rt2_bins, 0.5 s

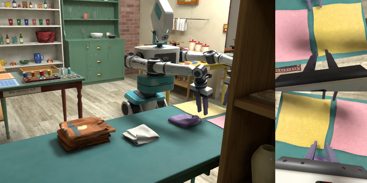R 633 -113 821, -6 28 -96, 100 0 -6, 36. L 637 109 822, -6 -28 -96, -100 0 6, 36. Base. Camera 1562 -1200 1350, -79 54 -29, 56 83 2

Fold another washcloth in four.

0 128 127 111 128 128 128 184 129 127 111 128 128 128 184 128 128 128
